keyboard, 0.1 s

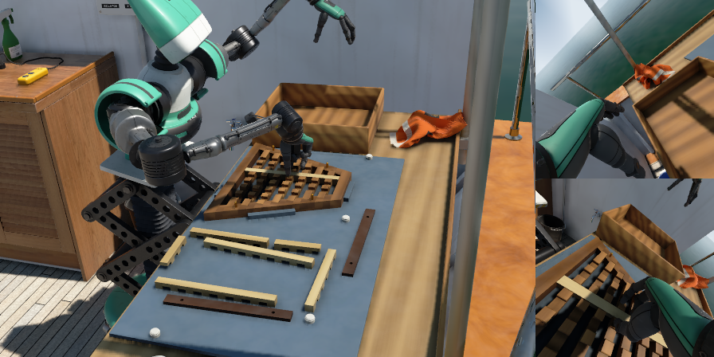R 18 775 1476, -7 100 0, 30 2 95, 10, tips 16 28 124, 20 71 125, 6 34 76, -13 72 122, -19 33 63. L 187 576 2001, 0 100 0, -95 0 32, 96, tips 15 12 123, 21 -106 124, 4 -106 125, -12 -107 122, -28 -104 102. Base. Camera 1677, -3 48 88, 100 6 0

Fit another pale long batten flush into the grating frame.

R> x3 ring 0 -1 0
